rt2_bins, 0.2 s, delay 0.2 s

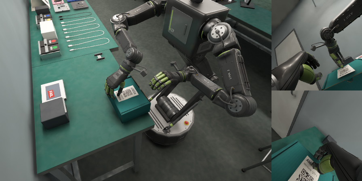R 533 109 97, 12 2 -99, 98 17 13, 14, tips 15 32 124, 21 61 125, 4 61 125, -12 62 122, -27 64 109. L 361 185 153, 88 -2 -47, -47 -5 -88, 19, tips 15 -30 125, 21 -64 125, 4 -64 125, -12 -64 121, -27 -67 110. Base. Camera 702 618 727, -33 -58 -75, -88 47 1

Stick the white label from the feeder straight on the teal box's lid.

0 117 128 128 128 128 128 216 128 128 128 128 128 128 128 128 128 128 128 128 128 128 128 129 128 128 128 128 128 203 128 128 128 128 128 128 128 128 128 128 128 128 128 128 128 128 128 128
